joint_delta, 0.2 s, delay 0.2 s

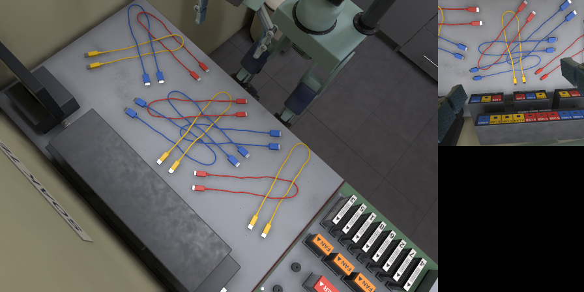R joints -10 -1 -16 97 3 75 -19, 450 -32 1166, 14 3 -99, -22 97 0, 138. Torso joints 315. Base. Camera 851 229 1786, -31 -15 -94, -69 71 12

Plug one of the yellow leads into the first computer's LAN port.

R496498504513506471485500 B500500500
